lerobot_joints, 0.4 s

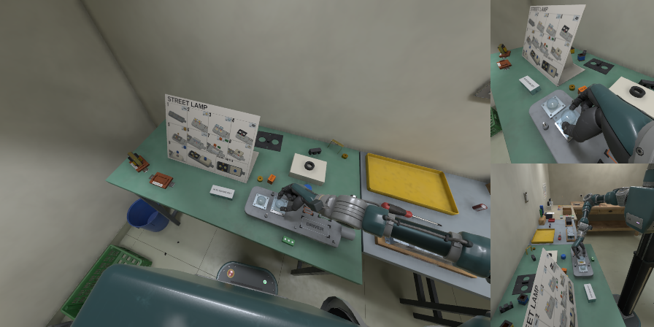R joints 63 69 -105 125 36 -16 74, 373 -74 933, -20 55 -81, 94 35 1, 16, tips 17 25 124, 16 67 125, 7 45 62, -10 43 56, -22 41 51. Torso joints 801. Base. Camera 123 10 1511, 56 12 -82, 20 -98 0
{"j1.pos": 62.7, "j2.pos": 68.9, "j3.pos": -105.0, "j4.pos": 124.7, "j5.pos": 35.6, "j6.pos": -15.7, "j7.pos": 73.9, "grip.pos": 17, "thumb_x.pos": 17.0, "thumb_y.pos": 24.9, "thumb_z.pos": 123.9, "index_x.pos": 15.7, "index_y.pos": 66.7, "index_z.pos": 124.9, "middle_x.pos": 6.6, "middle_y.pos": 45.1, "middle_z.pos": 62.3, "ring_x.pos": -9.9, "ring_y.pos": 42.7, "ring_z.pos": 55.5, "little_x.pos": -21.8, "little_y.pos": 41.4, "little_z.pos": 50.6, "t1.pos": 800.5, "forward.pos": 0.0, "left.pos": 0.0, "turn_left.pos": 0.0}

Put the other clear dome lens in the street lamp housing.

{"j1.pos": 58.9, "j2.pos": 68.2, "j3.pos": -102.6, "j4.pos": 123.7, "j5.pos": 31.9, "j6.pos": -15.6, "j7.pos": 75.4, "grip.pos": 1, "thumb_x.pos": 18.6, "thumb_y.pos": 40.9, "thumb_z.pos": 119.8, "index_x.pos": 17.6, "index_y.pos": 51.7, "index_z.pos": 120.7, "middle_x.pos": 6.7, "middle_y.pos": 44.3, "middle_z.pos": 62.8, "ring_x.pos": -10.0, "ring_y.pos": 42.9, "ring_z.pos": 55.1, "little_x.pos": -21.4, "little_y.pos": 41.4, "little_z.pos": 50.7, "t1.pos": 800.5, "forward.pos": 0.0, "left.pos": 0.2, "turn_left.pos": 0.0}
